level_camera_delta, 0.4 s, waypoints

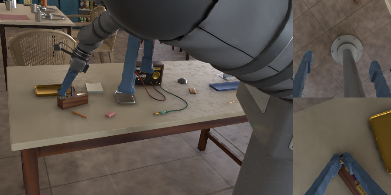R -288 476 1014, -41 91 -11, -25 0 97, 5. L 5 209 560, 0 100 0, 29 0 96, 124. Camera 545, 5 42 91, 99 -11 0

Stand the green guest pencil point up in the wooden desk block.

R500502500500500500511 L501500500
